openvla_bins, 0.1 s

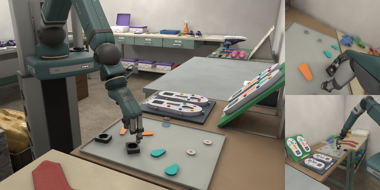R -31 111 704, 1 88 47, 49 40 -77, 43, tips 15 7 125, 15 85 125, 6 44 74. Camera 388, 0 -94 -34

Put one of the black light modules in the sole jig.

128 129 123 127 140 125 89 127 122 128 127 134 128 128 128 130
